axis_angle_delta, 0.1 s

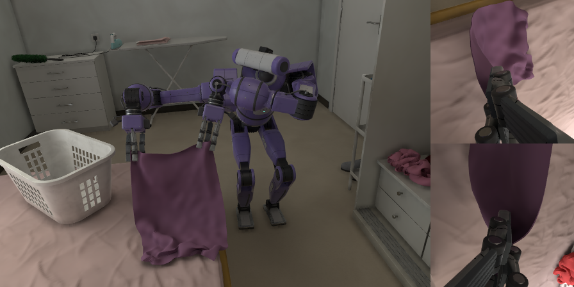R 498 -605 779, 50 -5 -87, 87 0 50, 0. L 494 -317 795, 36 -31 -88, 93 0 37, 0. Camera 1687 -348 1375, -90 5 -43, 9 99 -7

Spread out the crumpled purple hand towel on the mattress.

right position: 0.0 0.0 0.1; gripper: 0.1
left position: 0.0 0.0 0.1; rotation: -0.54 -0.69 -0.48 0.1
